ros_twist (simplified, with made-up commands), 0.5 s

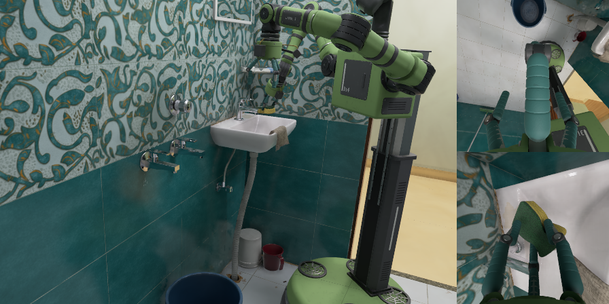R 219 -542 970, 7 -52 -85, -92 30 -26, 45. L 477 -10 1140, 0 0 -100, 0 -100 0, 102. Camera 1016 1140 1290, -32 -90 -30, -94 33 4

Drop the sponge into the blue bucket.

right_twist: {linear: {x: 0.001, y: 0.001, z: -0.001}, angular: {x: 0.00, y: 0.00, z: 0.00}}
right_gripper: {position: 0.044}
left_twist: {linear: {x: 0.000, y: 0.000, z: 0.000}, angular: {x: 0.00, y: 0.00, z: 0.00}}
left_gripper: {position: 0.102}
